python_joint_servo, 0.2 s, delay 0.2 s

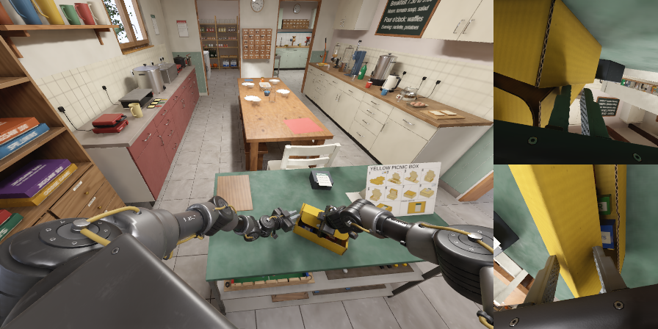R joints 78 0 -124 58 -30 -13 58, 674 -18 142, 47 22 -86, -88 -3 -48, 44. L joints 48 11 -120 40 38 -12 91, 687 98 85, 85 -44 -28, 46 89 0, 14. Torso joints 914. Base. Head 32 40. Camera 118 45 841, 66 41 -64, 53 -85 0
right.servo_j([1.354, 0.007, -2.169, 1.021, -0.522, -0.231, 1.004])
right.gripper.move(0.044)
left.servo_j([0.837, 0.195, -2.099, 0.703, 0.671, -0.217, 1.583])
left.gripper.move(0.014)
torso.move(0.914)
base.move(0.000, 0.000, 0.000)
head.move(0.557, 0.692)

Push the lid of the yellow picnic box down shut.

right.servo_j([1.288, -0.003, -2.193, 0.977, -0.438, -0.285, 0.963])
right.gripper.move(0.048)
left.servo_j([0.831, 0.181, -2.099, 0.673, 0.642, -0.204, 1.594])
head.move(0.554, 0.694)
